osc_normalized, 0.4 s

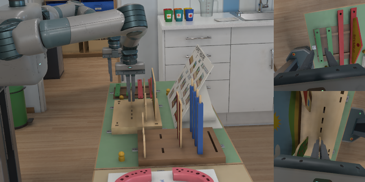R 482 115 47, 0 1 -100, -100 1 0, 5. L 408 412 54, 0 0 -100, 100 0 0, 46. Base. Camera 501 -1658 660, 0 95 -31, 100 -2 -4

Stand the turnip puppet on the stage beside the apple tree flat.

[0.001, 0.000, -0.070, 0.000, 0.000, 0.000, 1.00, 0.000, 0.000, 0.000, 0.000, 0.000, 0.000, 0.28, 0.000, 0.000, 0.000]
